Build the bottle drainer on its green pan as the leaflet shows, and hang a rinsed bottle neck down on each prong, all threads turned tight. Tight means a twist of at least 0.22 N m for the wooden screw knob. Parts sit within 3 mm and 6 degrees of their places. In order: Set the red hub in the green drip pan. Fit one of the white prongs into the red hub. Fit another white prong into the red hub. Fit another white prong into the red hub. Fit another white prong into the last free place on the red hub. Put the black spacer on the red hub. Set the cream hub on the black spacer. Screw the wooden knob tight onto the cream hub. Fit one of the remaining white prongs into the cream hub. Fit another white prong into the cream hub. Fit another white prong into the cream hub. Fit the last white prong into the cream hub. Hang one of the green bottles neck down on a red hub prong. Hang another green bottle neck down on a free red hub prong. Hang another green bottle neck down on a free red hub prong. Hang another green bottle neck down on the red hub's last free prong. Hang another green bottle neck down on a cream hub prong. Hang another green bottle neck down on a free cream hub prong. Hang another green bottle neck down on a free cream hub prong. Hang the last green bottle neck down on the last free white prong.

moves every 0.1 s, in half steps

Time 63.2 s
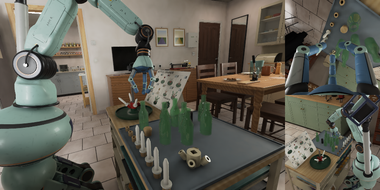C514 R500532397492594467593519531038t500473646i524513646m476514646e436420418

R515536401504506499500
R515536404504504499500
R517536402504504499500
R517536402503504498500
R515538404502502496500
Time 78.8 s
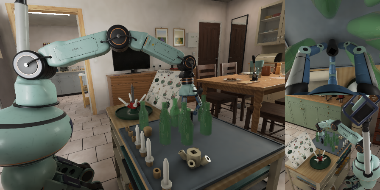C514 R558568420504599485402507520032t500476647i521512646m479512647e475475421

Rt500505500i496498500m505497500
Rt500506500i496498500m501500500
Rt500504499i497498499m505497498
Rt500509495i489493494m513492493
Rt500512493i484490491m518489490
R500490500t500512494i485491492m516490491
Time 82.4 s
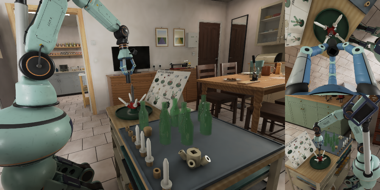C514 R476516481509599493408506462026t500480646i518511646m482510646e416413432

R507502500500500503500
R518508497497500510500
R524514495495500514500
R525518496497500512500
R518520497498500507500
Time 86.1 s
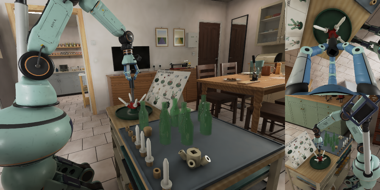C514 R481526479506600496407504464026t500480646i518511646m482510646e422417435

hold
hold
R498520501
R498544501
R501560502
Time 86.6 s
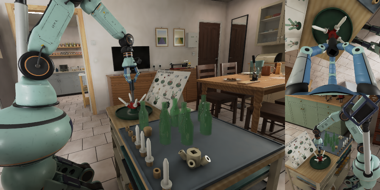C514 R481531479506600496407504465026t500480646i518511646m482510646e424418437

R500564500t500513495i485491493m517491492
R498566501t500514494i483490491m519490490
R498562501t500516492i481489489m521488488
R498546501t500517492i479488489
R498530501
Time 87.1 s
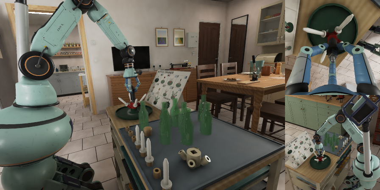C514 R482547479505600496407504465025t500480646i519511646m483510646e430424442

R498522501
R498518501
R498512501
hold
hold
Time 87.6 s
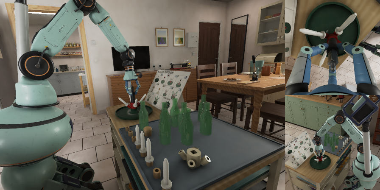C514 R482551479506600496407504465025t500480646i518510646m483510646e432426444

R500500500
hold
hold
hold
R500500500
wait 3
Rt500512495i485492493m515491492
Rt500504498i496498498m505497498
Rt500499500i501501500m499501500
Rt500497500i503502500m497502500
Rt500495500i504502500m495503500
Rt500491500i508504500m492505500
Rt500493500i505503500m494504500
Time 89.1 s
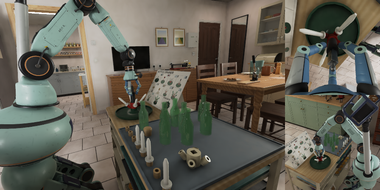C514 R482551479506600496407504464041t500471647i525514646m476514647e432426443

hold
R500496500
R497480502
R495462504
R497448502502500499500i500500501
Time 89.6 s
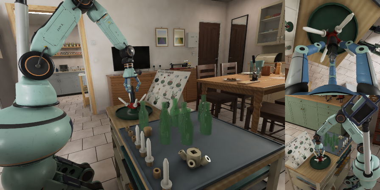C514 R481545480506600496407504465045t500469647i526515646m473516647e430424442

R500440500503502498500
R506432488504506495500
R514426469507514492500
R522430443507524492500
R530442420504532495500
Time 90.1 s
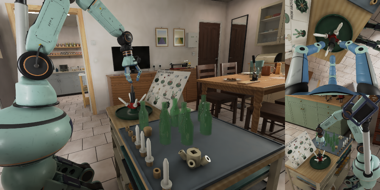C514 R485526471512599500403511478045t500469647i526515647m473516647e420415431

R535458411500534497500
R537472407499536498500
R538482404500538500500
R537490402498538501500
R538496404498538501500
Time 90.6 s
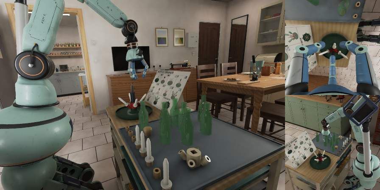C514 R495520444511599497402512514045t500469647i526515647m473516647e418412423

R537500407497538502500
R537504407497538502500
R539508406497536502500
R541514404498538504500
R541516404500538503500
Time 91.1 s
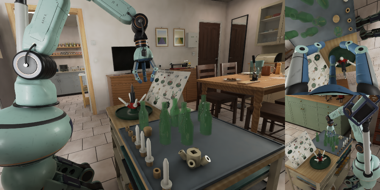C514 R505522418506600494412508548045t500469647i526515647m473516647e426415418

R542520406500536503500
R541524402500536503500
R542528403500536503500
R543530405501534502500
R543534405501534502500
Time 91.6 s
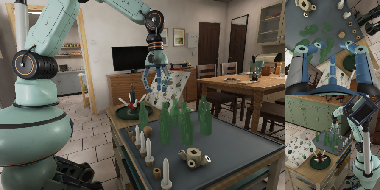C514 R517529391501600494433505574045t500469647i526515647m473516647e441422409

R543538408501532502500
R544544409503530500500
R544546412502528499500
R543550415502526499500
R545556416502524499500
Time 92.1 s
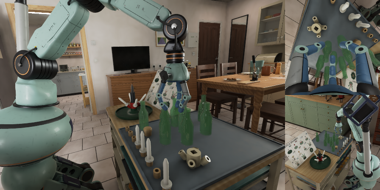C514 R529541366498600497456501590045t500469647i526515647m473516647e456437395

R545562421502522496500
R542566426502520496500
R538568437502516496500
R531566452502514496500
R520552473500508497500
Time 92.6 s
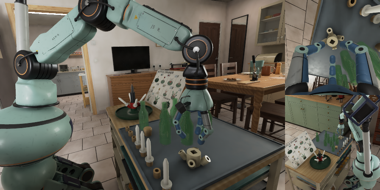C514 R539559349499600500471499596045t500469647i526515647m473516647e467458382

R509536488499504498500
R502518499
hold
hold
R501502502t500499500i501501500m499500500
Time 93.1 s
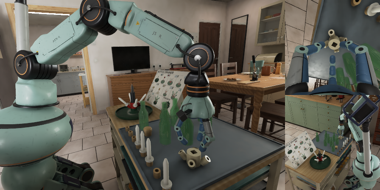C514 R539563348500600500472500596045t500469647i526515647m473516647e468462381

R503520500t500489500i510506500m491505500
R506536501
R506540501
R500536500
R498532501
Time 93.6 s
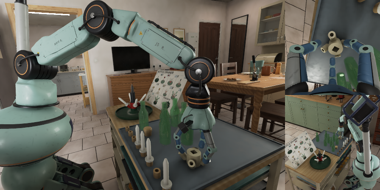C514 R540572348500600500472500596067t500458647i536521647m465520647e471467380

R500524500
R500514500
R500504500
hold
hold
Rt500505500i495497500m504497500
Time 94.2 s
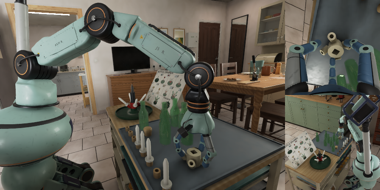C514 R540574349500600500472500596067t500458647i536521647m465521647e471469380

hold
Rt500505500m504498500
Rt500505500i495497499m505498500
Rt500505500i495497499m505498500
Rt500505500i495497500m504497500
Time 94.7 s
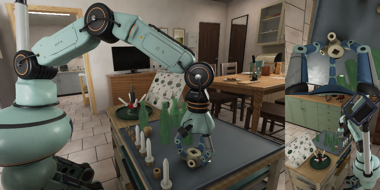C514 R540574349500600500472500596052t500466647i529517647m471517647e471469380

Rt500505500i496498500m504497500
Rt500505500i501500500m501500500
Rt500505500i501501500
Rt500505500m500501500
Rt500505500
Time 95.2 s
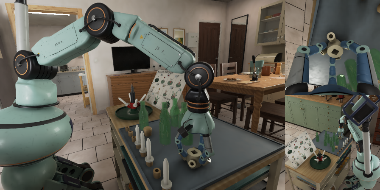C514 R540574349500600500472500596045t500474647i529517647m472516647e471469380

Rt500505500
Rt500505500
Rt500505500
Rt500505500
Rt500501500i499499500m501499500
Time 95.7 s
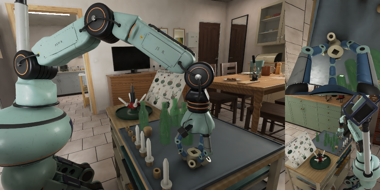C514 R540574349500600500472500596041t500481647i529517647m472516647e471469380

Rt500505497i490494497m510494497
Rt500511494i482489493m518490493
R500496500t500514493i480489491m520489491
R500480500i480490492
R500458500i480491492
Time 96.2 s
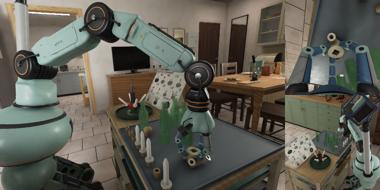C514 R540572349500600500472500596035t500484645i527514646m474514646e471468380

R500438503500500497500
R496422508499500496500i479490491m521490491
R489408516499498496500t500513493i478490490m522489490
R481400524499498496500
R470400537498498497500
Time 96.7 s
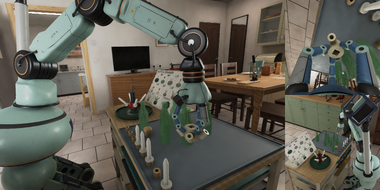C514 R538550352504600499471502596034t500484645i527514646m474514646e464450385

R464408549499496498500
R458418561498492501500
R454430572500492503500
R456444581
R457454590501502504500
